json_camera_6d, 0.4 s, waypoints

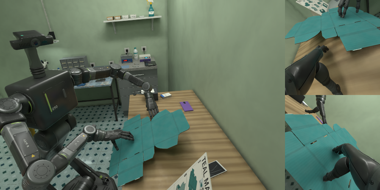R -111 289 990, 53 75 39, 80 -60 8, 95, tips 15 -6 125, 21 103 125, 4 104 125, -13 105 121, -28 102 103. L 59 162 1228, 8 90 44, -22 -41 88, 96, tips 15 36 106, 21 -130 107, 4 -130 108, -13 -131 104, -31 -125 83. Base. Camera 1548, -8 -90 -44
{"right": {"position": [-0.111, 0.289, 0.990], "rotation": [-0.295, -0.272, 0.916, 0.796, -0.601, 0.078], "gripper": 0.095, "thumb": [0.015, -0.006, 0.125], "index": [0.021, 0.103, 0.125], "middle": [0.004, 0.104, 0.125], "ring": [-0.013, 0.105, 0.121], "little": [-0.028, 0.102, 0.103]}, "left": {"position": [0.059, 0.162, 1.228], "rotation": [-0.973, 0.166, -0.160, -0.216, -0.414, 0.884], "gripper": 0.096, "thumb": [0.015, 0.036, 0.106], "index": [0.021, -0.130, 0.107], "middle": [0.004, -0.130, 0.108], "ring": [-0.013, -0.131, 0.104], "little": [-0.031, -0.125, 0.083]}, "base": [0.000, 0.000, 0.000]}

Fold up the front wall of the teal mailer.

{"right": {"position": [-0.112, 0.293, 0.991], "rotation": [-0.282, -0.254, 0.925, 0.755, -0.653, 0.051], "gripper": 0.096, "thumb": [0.015, -0.009, 0.124], "index": [0.021, 0.104, 0.125], "middle": [0.004, 0.104, 0.125], "ring": [-0.013, 0.105, 0.121], "little": [-0.028, 0.104, 0.103]}, "left": {"position": [0.072, 0.191, 1.175], "rotation": [-0.973, 0.167, -0.160, -0.216, -0.414, 0.884], "gripper": 0.096, "thumb": [0.016, 0.036, 0.107], "index": [0.021, -0.130, 0.107], "middle": [0.004, -0.129, 0.109], "ring": [-0.013, -0.131, 0.104], "little": [-0.030, -0.125, 0.083]}, "base": [0.000, 0.000, 0.000]}
